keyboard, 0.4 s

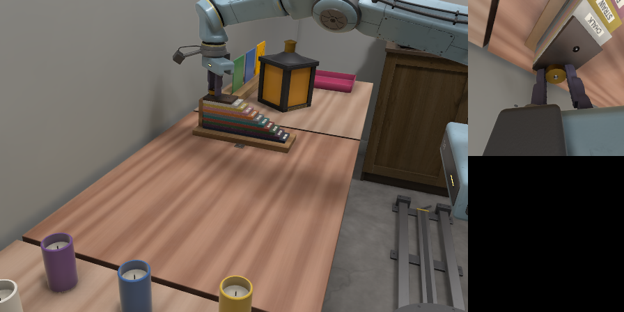R -42 339 1097, 0 100 -1, 50 0 -87, 27. Base. Camera 459, 2 44 90, 100 -5 0

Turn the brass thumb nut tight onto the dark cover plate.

> d7 w2 e28 x10
